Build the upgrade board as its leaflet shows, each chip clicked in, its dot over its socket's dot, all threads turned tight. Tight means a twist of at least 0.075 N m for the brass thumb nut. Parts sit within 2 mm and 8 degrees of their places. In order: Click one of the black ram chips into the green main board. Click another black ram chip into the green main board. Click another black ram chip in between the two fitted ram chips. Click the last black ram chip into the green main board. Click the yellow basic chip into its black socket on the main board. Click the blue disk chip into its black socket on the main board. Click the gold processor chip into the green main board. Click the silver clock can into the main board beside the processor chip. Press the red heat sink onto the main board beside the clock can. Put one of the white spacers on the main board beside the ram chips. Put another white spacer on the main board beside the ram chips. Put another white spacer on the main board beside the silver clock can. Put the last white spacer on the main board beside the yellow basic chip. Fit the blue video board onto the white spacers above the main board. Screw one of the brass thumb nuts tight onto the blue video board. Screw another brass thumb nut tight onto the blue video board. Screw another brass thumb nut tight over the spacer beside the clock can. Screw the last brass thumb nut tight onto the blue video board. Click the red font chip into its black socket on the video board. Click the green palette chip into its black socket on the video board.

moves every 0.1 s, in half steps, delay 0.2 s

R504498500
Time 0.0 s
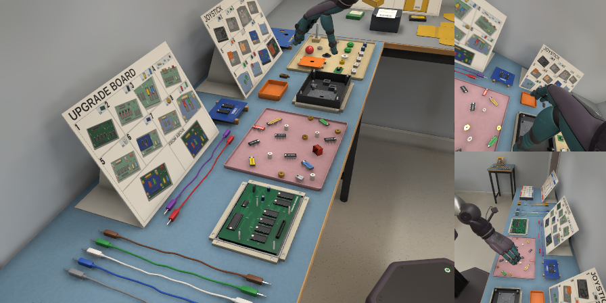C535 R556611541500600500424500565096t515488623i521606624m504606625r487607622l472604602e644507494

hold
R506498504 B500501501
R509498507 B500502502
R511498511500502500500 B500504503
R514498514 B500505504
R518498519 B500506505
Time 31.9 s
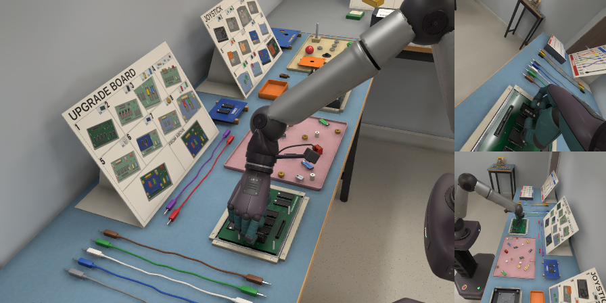C535 R510668420500600499462500408012t517528606i517566608m507543574r490540566l478539559e585561443

Rt500505500i501495500
hold
Ri501495500
Ri500495500
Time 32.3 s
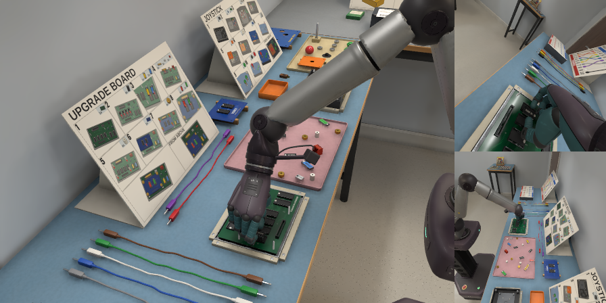C535 R510668420500600499462500408006t517532606i518562608m507543574r490540566l478539559e585561443

Rt500501500i500495500
Rt500498499i500499499
R502500502t501501498i501498498m500500498r500500498l501500499
Rt501503498i501497497m500500497r500500497l501500497
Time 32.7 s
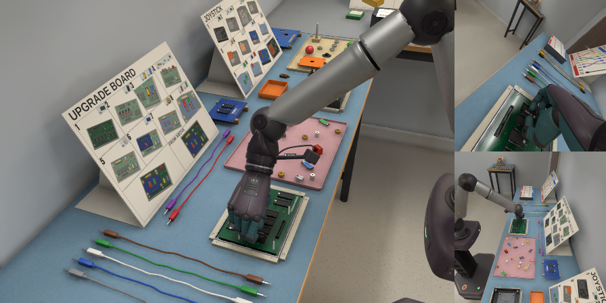C535 R510668420500600499462500408005t517532607i518559608m507543574r490540566l478539559e585561443

hold
Rt500504499i501495499m500500497r500500497
Rm500500497r500500497l501501498
Ri500495498m500500497l501501498
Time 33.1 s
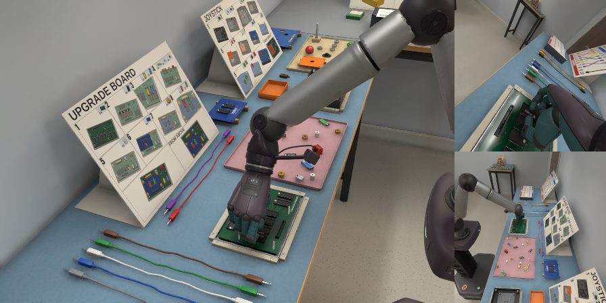C535 R510668420500600499462500408004t518533606i519560608m507544571r490540563l479539556e585561443

Rm500500497r500500497l500501498
hold
Rm500500497r500500497l500500498
hold
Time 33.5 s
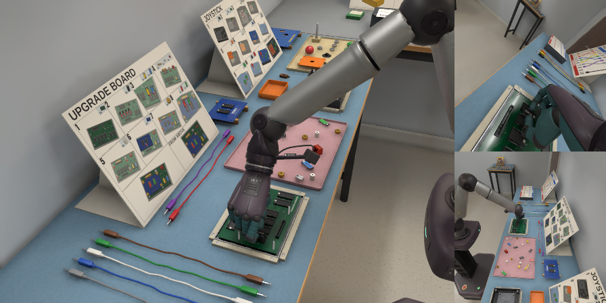C535 R510668420500600499462500408004t518533606i518560608m507544566r490540559l479540553e585561443

R502492502m500500497r500501498l500501498
R502482502e507494490
R502466498
R502454494t499504498m500501498r499501499l500501499
R501466490
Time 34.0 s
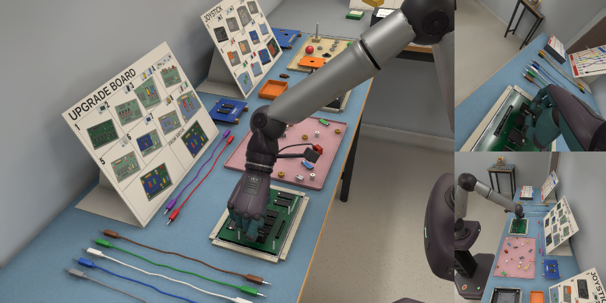C535 R510666420500600499462500408004t518532607i518560608m507544564r490541558l478541552e586560442

R501494488
R501516490r500501499
R502524494
R502516498
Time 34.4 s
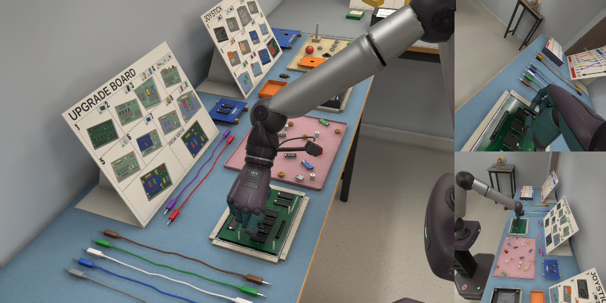C535 R510664418500600499462500408005t517533607i518560608m507545563r490542557l478542551e587559441

R502508500
hold
hold
hold
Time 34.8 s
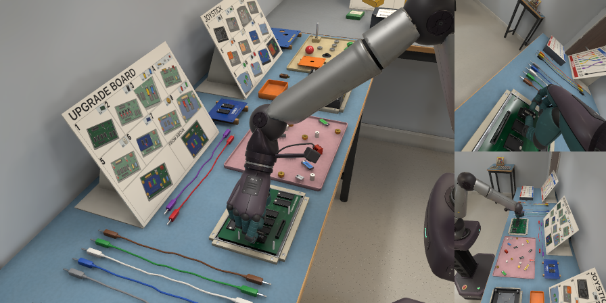C535 R510666417500600499462500408005t517533607i518560608m507545563r490542556l478542551e586560441

hold
R504500500502502500500
R506502500502506502500
R506504500
R504504502
hold
R502504502
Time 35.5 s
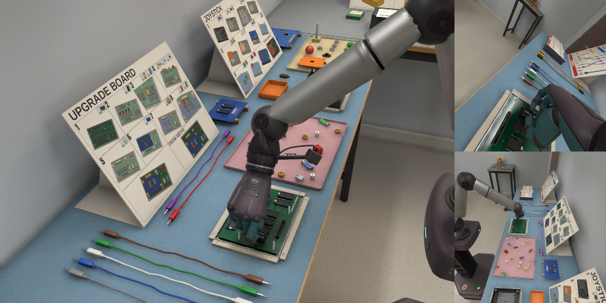C535 R510667417500600500459500409005t517533607i518560608m507545563r490542556l478542551e587560441

hold
R502502500
R502502500
hold
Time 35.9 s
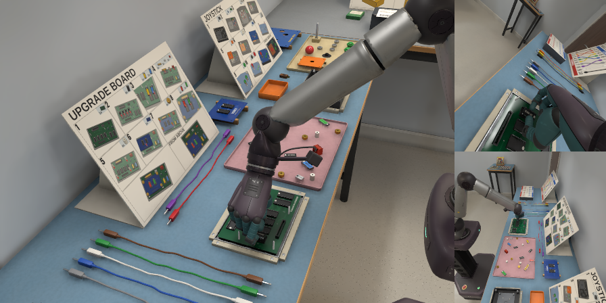C535 R510667417500600500459500409005t517533607i518560608m507545563r490542556l478542551e586560441

R502502502
hold
hold
hold
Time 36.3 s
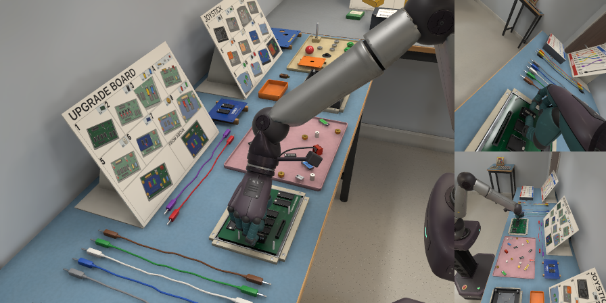C535 R510667417500600500459500409005t517533606i518560608m507545563r490542556l478542551e586560441

R502496502
R504494502
hold
hold
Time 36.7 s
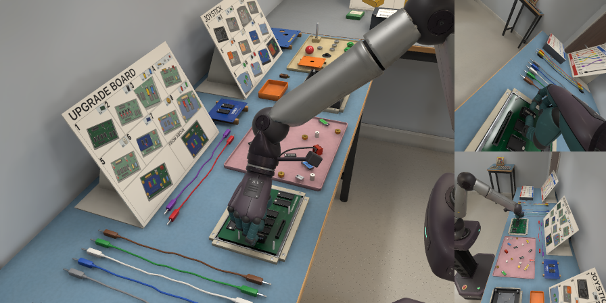C535 R510667417500600500459500409005t517533606i518560608m507545563r490542556l478542551e586560441

R504500500
R504504500
hold
R502504500
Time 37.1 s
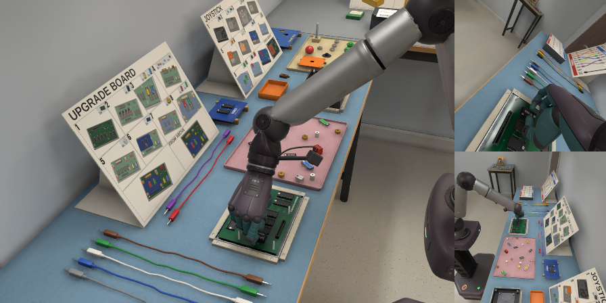C535 R510667417500600500459500409005t517533606i518560608m507545563r490542556l478542551e587560441

hold
hold
R502498502
hold
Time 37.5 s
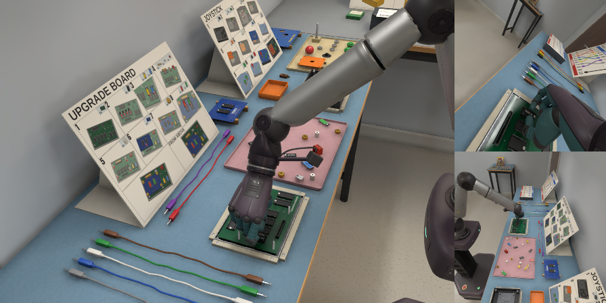C535 R510667417500600500459500409005t517533606i518560608m507545563r490542556l478542551e586560441

hold
hold
Rt500502499i501495498r500501500
Rt500501499i500498499
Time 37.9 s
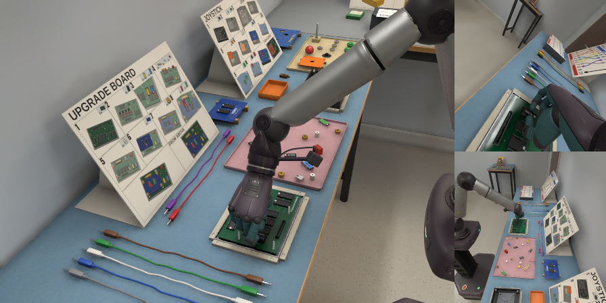C535 R510667417500600500459500409005t517533606i518560608m507545563r490542556l478542551e587560441

Rt500499500i500501500r500499500
Rt500496500i500504500r500499500
hold
Rt500498500i499504500m500499503r500499502l500499502
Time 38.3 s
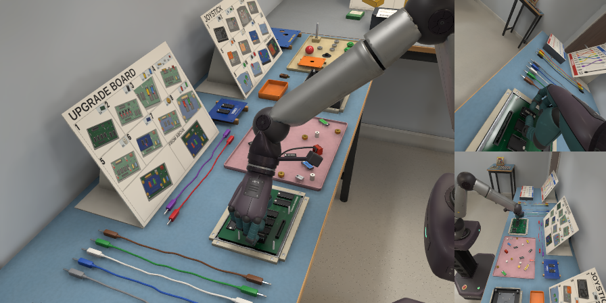C535 R510667418500600500459500409005t517533606i518560608m507545563r490542556l478542551e587560441

R502498500m500499507r500499504l500499503
R502494500m500499509l501498505
R502490500i500500499r500499506l500499503
R502486500m500500505l501498504
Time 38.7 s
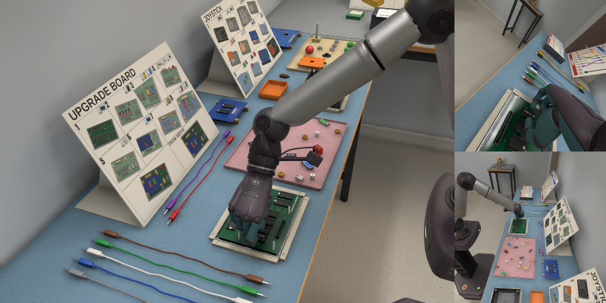C535 R510667417500600500459500409010t517530606i517565608m507543567r490541559l478541553e587560441

R504488502r500500504
R504490502r500500502l501499503
Rt500505500i500495500m499500501r500500502l500500502
hold
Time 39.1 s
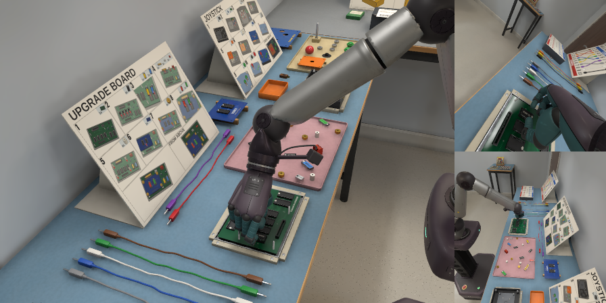C535 R510665417499600500459500409009t517530606i518565607m507543573r490540565l479539558e588559441

R502498504
Ri500495500
R502500502
R504506502t500501500i500495500
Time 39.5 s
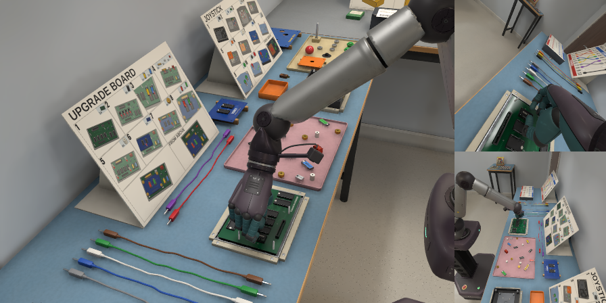C535 R510665418500600500459500409003t517534606i518561608m506543574r490540566l479539559e588559441

R504510500t501502500i501495500
R506510502i501495500
R506506502t500503500i501495499
R504502504t500503500
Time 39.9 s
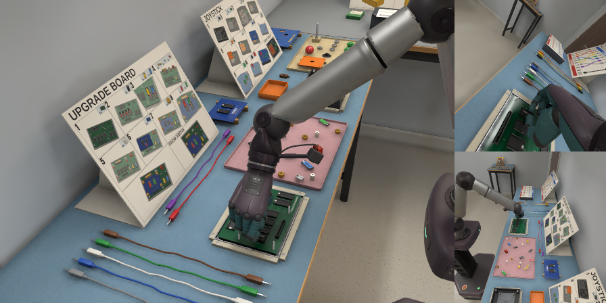C535 R511666418500600500459500409000t518536606i519555608m506543574r490540566l479539559e587559441

R500500506t500503500i500498500
R496498504t500504500
R494498500t500504500
R498498496t500500499
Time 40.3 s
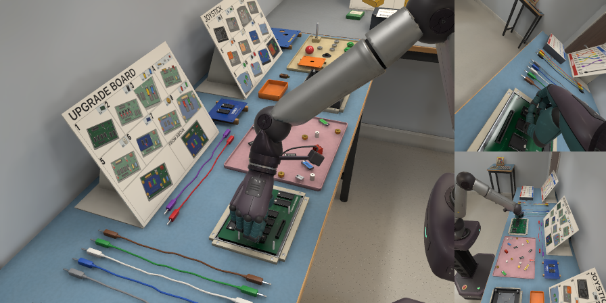C535 R511667418500600500459500409000t518539607i519552608m506543574r490540566l479539559e587560442

R502500492t500502498i500496498m500500499r500501499l500500499
R508500494t501505497i501494497m501500497r500500497l501500497
R510500497t501506497i501494497
R508498503i501495497m500500497r500500497
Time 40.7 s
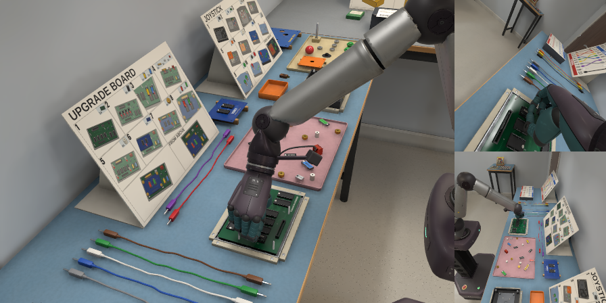C535 R510667417500600500459500409000t517540606i519551608m506543573r490540565l479539558e587560441

R502498506m500500497r500500497l501500498
R500502504m500500497r500500497l500500498
R498506502m500500497r500500497l500500498
R500508502m500500497r500500497l500500498
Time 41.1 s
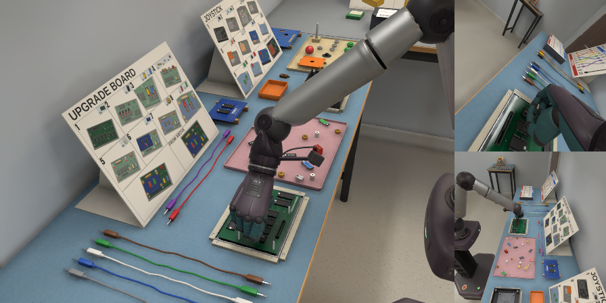C535 R511667418500600500459500409000t518540606i519550607m507543569r490540562l479539556e587559442

R502512502m500500497l500501498
R502516502m500500497r500501498l500501498
R502518502
R502518502m500501498r499501498l500501499
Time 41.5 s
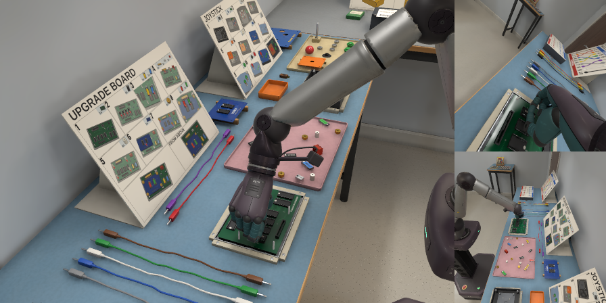C535 R511667418499600500459500409000t518540605i520550607m507543566r491540559l479540553e586560442

Rr499501499l500501499
hold
Rm500501499r500502499l500501499
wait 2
R502506504
R502492504
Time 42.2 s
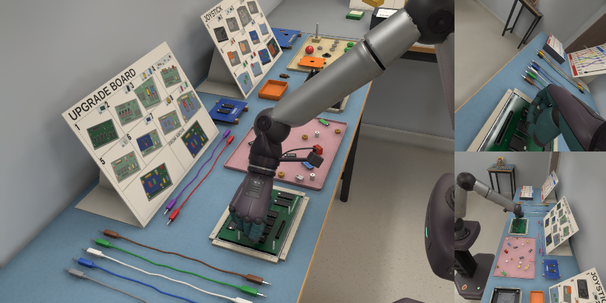C535 R510668417499600500459499409000t518540605i520550606m507545563r490543556l478542551e586560442

R505472510
R509454521500498500500
R519440547500492500500t500501499i500500499m500500502r500499502l500499501
R529440574500488500500t500494500i499509500m500499507r500499504l501499503
R536448602500484500500t500489501i498515501m500500507r500498508l501497506
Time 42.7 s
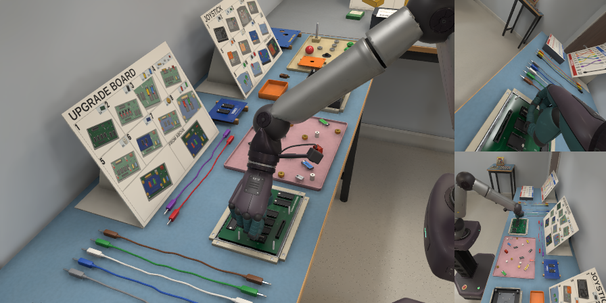C535 R511662420500600500460500408000t518540606i519550607m507545563r490543556l478542551e590558442

R541460620500482500500t500488502i498514501m499499509l501498507
R546470629500482500500e514498529
R546480631500480498500t500497500m500499504r500500502
R548486633500480498500r500500502l500500501
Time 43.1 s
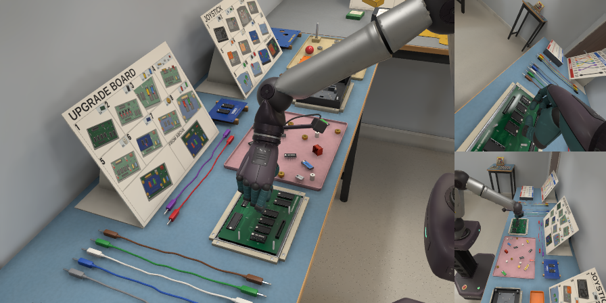C535 R516656435499600500468500405010t517529607i518565608m506544571r490540564l479539558e595556447

R546494633500480498500m500500501l500500501
R548500635500480500500
R548506633500480500500
R548512633500480500500
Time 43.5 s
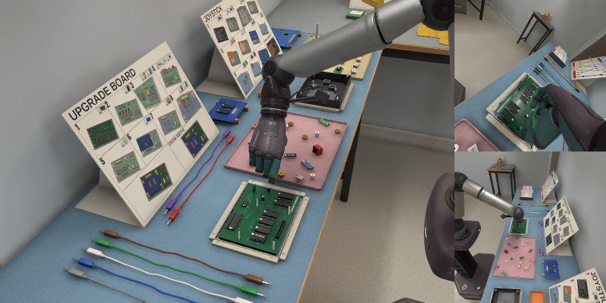C535 R524654457500600500478500402012t518528607i517566608m506543574r490540566l479539559e594558453

R548520631500482500500
R544530624500482500500
R539538612502484500500e475540556
R531548584502486500500e475538546
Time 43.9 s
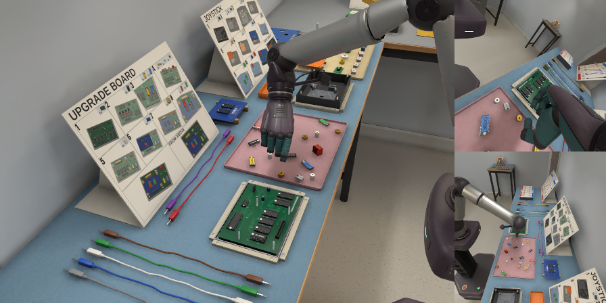C535 R532656481499600500490500400012t518528607i517566608m506543574r490540566l479539560e593562463

R522550557e476532534
R514542529
R505530512
R502516504
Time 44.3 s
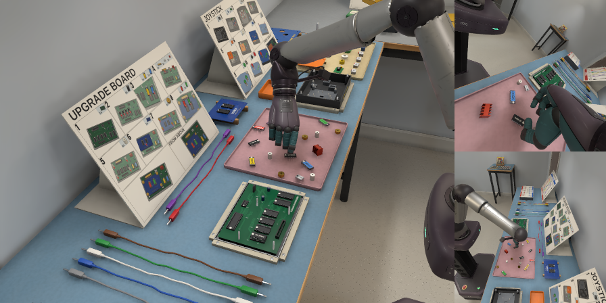C535 R536664492499600500496500400012t518528607i517566608m506543574r490540566l479539560e589567469

hold
hold
hold
hold
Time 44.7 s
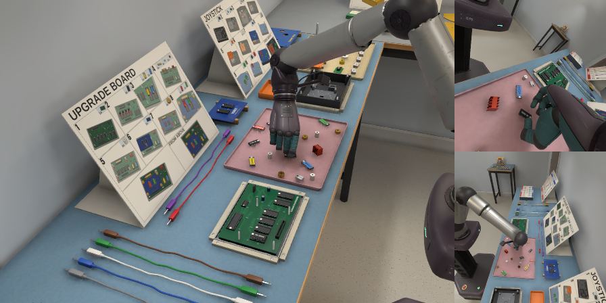C535 R536666493500600500496500400012t518528607i517566608m506543574r490540566l479539560e588568470

hold
R502498498
R502500496
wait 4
R502500500500498500500
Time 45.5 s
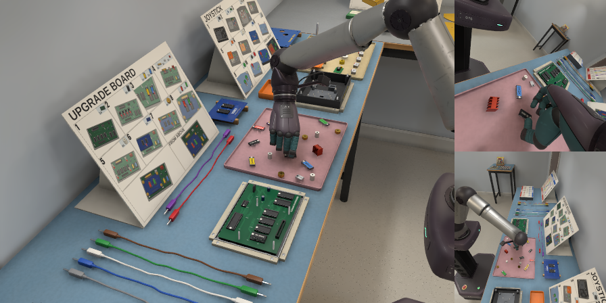C535 R536666492500600500497500400012t518528607i517566608m506543574r490540566l479539560e588568470

R502506500
R502510502498496498500
R502514500
R502514500
R502514500
R502514500
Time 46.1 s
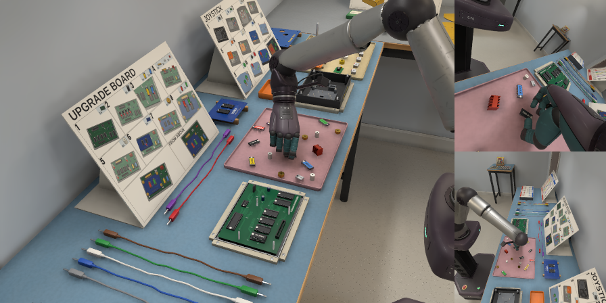C535 R536668492500600499498499400012t518528607i517566608m506543574r490540566l479539560e587570471

R502512500
R502510500
hold
hold
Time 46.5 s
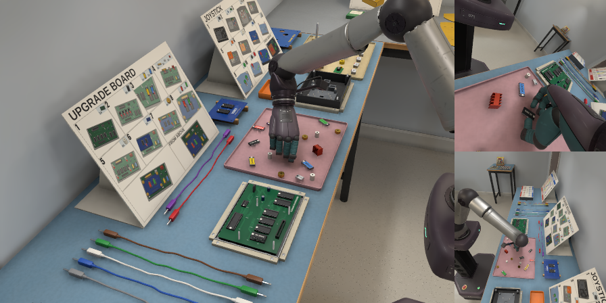C535 R536671492500600499498499400012t518528607i517566608m506543574r490540566l479539560e587571471

Rt500501500i500499500
Rt500505500i501495500
hold
Ri501495500
